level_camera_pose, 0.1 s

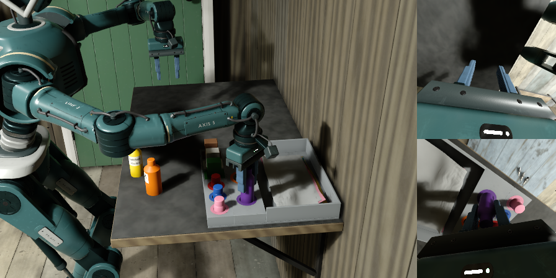R 76 703 992, 0 100 0, -66 0 -75, 33. L -151 603 1475, 0 100 0, -99 0 -15, 49. Base. Camera 1608, -2 50 87, 100 3 0
R519676498500600500434500425033 L462651619500600500401500485049 B500500500

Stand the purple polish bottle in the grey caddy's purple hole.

R519677498500600500434500425029
